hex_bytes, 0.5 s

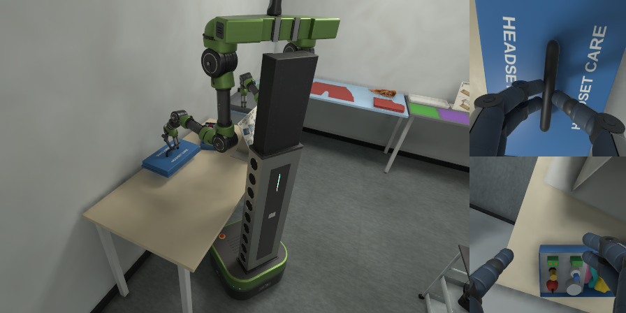R 105 781 1875, 0 100 -1, 7 -1 -100, 80, tips 0 -49 146, 12 48 147, -12 48 147. L -340 873 1368, 0 100 0, -90 0 44, 7, tips 0 12 145, 12 -11 146, -12 -11 147. Base. Camera 1014, 3 56 83, 100 -6 0

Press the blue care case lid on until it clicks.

8008008008008008005CB80080080080080080080080080059B7B36597FC7F376BFFF800800800800800800800800800800800800
